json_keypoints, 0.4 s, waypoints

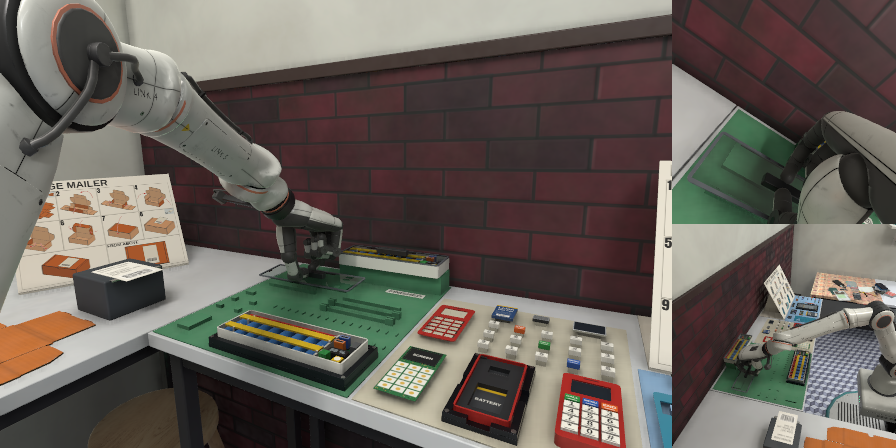R 784 237 25, 14 -1 -99, 99 -7 14, 0, tips 24 51 154, 26 81 156, 9 64 90, -14 60 80, -31 59 72. Base. Camera 97 -271 309, 83 53 -20, 53 -85 -3
{"arm": {"points": [766.9, 237.6, 143.3, 774.3, 237.4, 23.1, 794.1, 236.0, 26.0], "thumb": [24.4, 51.2, 154.1], "index": [25.7, 81.3, 156.0], "middle": [9.4, 63.6, 89.6], "ring": [-14.1, 60.1, 79.7], "little": [-30.8, 59.3, 72.2]}, "base": [0.0, 0.0, 0.000]}

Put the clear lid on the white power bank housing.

{"arm": {"points": [695.8, 199.5, 176.6, 702.6, 199.2, 56.4, 722.4, 197.8, 59.2], "thumb": [25.3, 58.6, 150.8], "index": [26.6, 74.3, 152.5], "middle": [9.4, 63.7, 89.4], "ring": [-14.3, 60.6, 79.2], "little": [-30.1, 59.0, 72.7]}, "base": [0.3, -0.3, 0.000]}
